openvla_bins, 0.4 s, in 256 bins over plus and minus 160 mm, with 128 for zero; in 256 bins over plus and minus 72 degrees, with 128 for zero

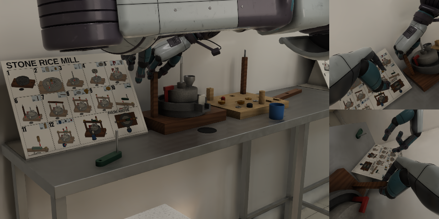R -36 -122 1398, -43 63 65, -80 8 -60, 6, tips 22 38 153, 25 72 155, 9 56 79. L -91 -117 1233, -11 78 62, 41 60 -68, 26, tips 22 -26 153, 22 -91 155, 9 -54 93. Base. Camera 419, 0 -97 -25

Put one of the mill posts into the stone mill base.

128 133 129 128 128 128 0 128 128 128 128 128 128 128 128 128 128 128 128 128 128 128 56 128 128 128 128 128 128 128 128 128 128 128 128
